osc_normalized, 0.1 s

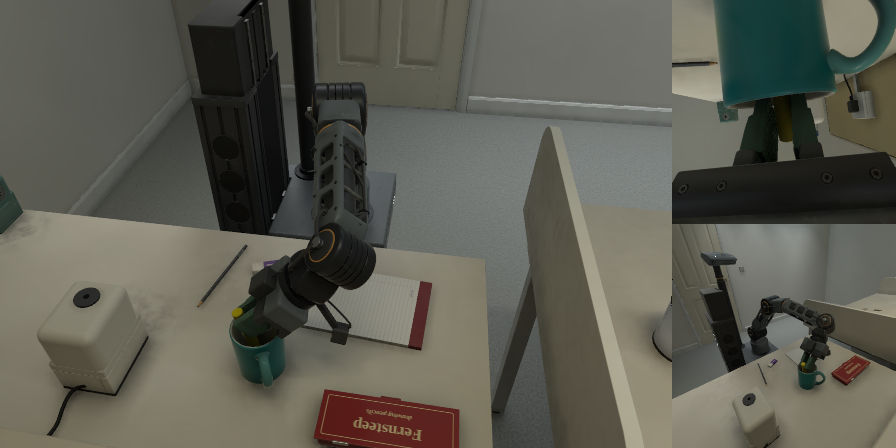R 23 -560 110, -72 -12 -68, 16 -99 0, 16. Camera 255 -1034 722, -15 75 -65, 98 18 -2

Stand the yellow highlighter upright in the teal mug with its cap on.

[0.000, 0.000, 0.000, 0.000, 0.000, 0.000, 0.41]
